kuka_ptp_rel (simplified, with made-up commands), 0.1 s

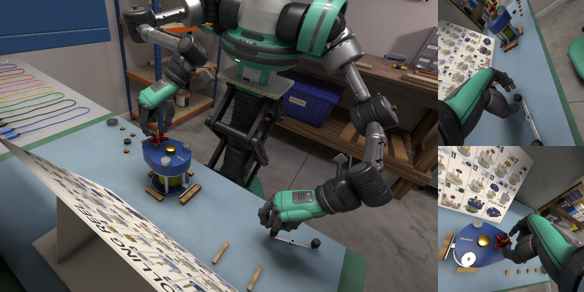R joints 80 24 -84 102 38 -97 94, 516 -26 179, 3 -1 -100, 93 -36 3, 18, tips 15 24 124, 16 70 125, 6 43 74, -10 40 66, -21 39 60. L joints 26 50 -15 80 87 -79 -72, 485 350 69, 3 -1 -100, -33 94 -2, 32, tips 15 -23 124, 24 -70 125, 6 -70 125, -10 -40 66, -21 -39 60. Torso joints 290. Base. Camera 857 358 525, -70 -38 -60, -56 82 12

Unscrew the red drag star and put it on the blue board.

R: PTP_REL {A1 -0.31, A2 -1.51, A3 0.49, A4 -1.66, A5 0.32, A6 -2.32, A7 2.22}
R: GRIP(18.3)
L: PTP_REL {A1 0.02, A2 -0.01, A3 0.00, A4 -0.05, A5 0.01, A6 -0.01, A7 -0.03}
L: GRIP(31.9)
